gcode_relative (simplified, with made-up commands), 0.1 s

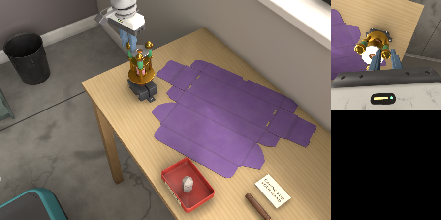R 682 31 201, 0 0 -100, -27 96 0, 23. Camera 292 -730 926, 36 51 -78, 82 -58 -1

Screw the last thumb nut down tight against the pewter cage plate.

G91 G1 X0.0 Y0.0 Z0.0 A0.0 B0.0 C11.5 S38.4
